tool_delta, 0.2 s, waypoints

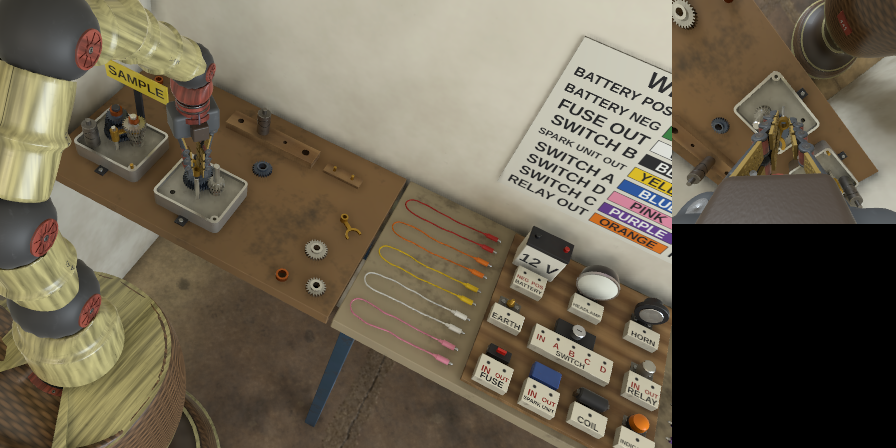R -137 1024 840, 1 100 0, -90 0 -44, 15. Base. Camera 1169, 13 81 57, 99 -16 0

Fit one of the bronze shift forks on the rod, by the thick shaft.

R500500516501499501485 B500500500
